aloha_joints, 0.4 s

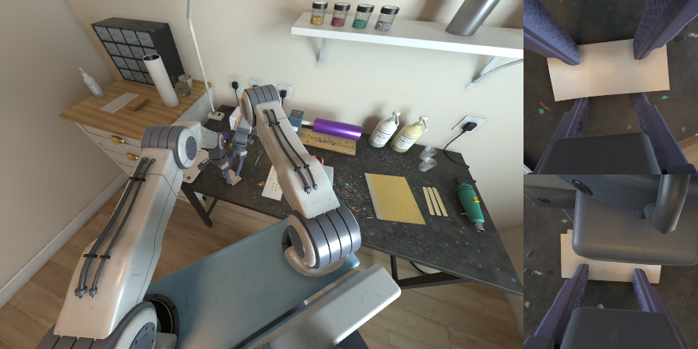R joints 5 70 72 27 50 -133, 776 -140 784, -12 36 -92, 95 32 0, 48. L joints -30 73 64 0 43 -42, 759 -87 773, 0 0 -100, -95 -32 0, 48. Torso joints 742. Camera 227 -32 1475, 54 -26 -80, -44 -90 0
[-0.517, 1.274, 1.113, 0.002, 0.753, -0.725, 0.60, 0.082, 1.230, 1.256, 0.473, 0.874, -2.326, 0.60, 0.742]

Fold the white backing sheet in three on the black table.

[-0.517, 1.276, 1.112, 0.000, 0.752, -0.724, 0.60, 0.079, 1.253, 1.241, 0.471, 0.862, -2.325, 0.60, 0.742]
